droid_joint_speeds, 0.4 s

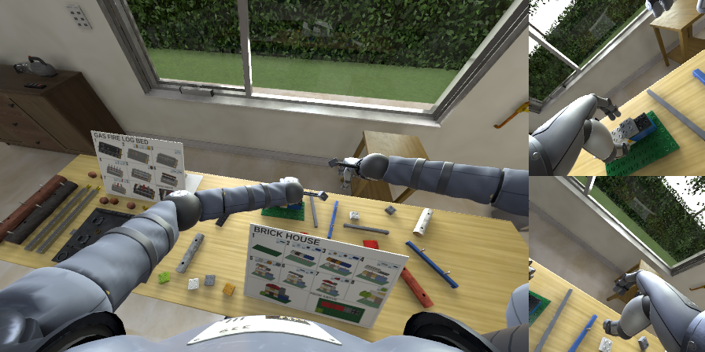R joints 79 58 -108 103 37 -53 82, 562 -304 194, 0 0 -100, 98 -19 0, 54, tips 15 12 124, 24 81 125, 7 81 126, -10 40 66, -22 40 59. L joints 54 -1 -90 68 17 -65 77, 547 -113 97, 3 1 -100, -99 15 -3, 49, tips 15 -15 124, 23 -79 125, 7 -79 125, -10 -42 58, -22 -41 53. Torso joints 841. Base. Head 0 52. Camera 126 -1 766, 62 0 -78, 0 -100 0

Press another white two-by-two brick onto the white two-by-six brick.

[-0.42, 0.19, -0.06, -0.22, -0.47, 0.48, 0.21, 0.44, 0.000, 0.000, 0.000, 0.000, 0.000, 0.000, 0.000, 0.000, 0.000, 0.000, 0.000, 0.000, 0.000, 0.000, 0.000, 0.11, 0.67, -0.05, 1.02, 0.10, -0.11, -0.12, 0.43, 0.000, 0.000, 0.000, 0.000, 0.000, 0.000, 0.000, 0.000, 0.000, 0.000, 0.003, 0.012, 0.004, 0.006, 0.013, -0.001, 0.000, 0.000, 0.000, 0.00, 0.00]
